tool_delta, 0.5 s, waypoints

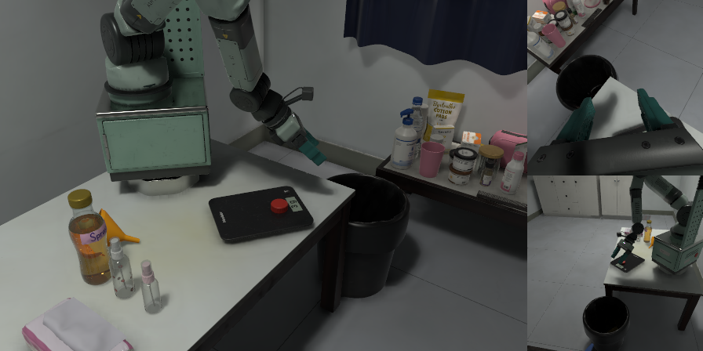R 121 550 1016, 68 73 9, 13 0 -99, 68. Camera 1099, 0 52 85, 100 1 0

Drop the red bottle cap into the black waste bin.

R414558465513497486500
